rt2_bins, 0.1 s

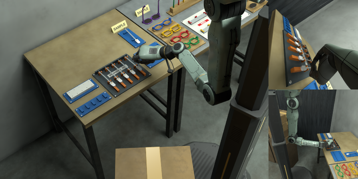R 528 -80 55, 57 -7 -82, 71 54 45, 0, tips 22 48 128, 25 63 131, 8 53 78, -13 50 69. Base. Camera -288 944 1324, 43 -50 -75, -80 -60 -5

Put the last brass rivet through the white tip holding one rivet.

0 128 128 128 126 131 130 255 128 128 128 128 128 128 128 128 128 128 128 128 128 128 128
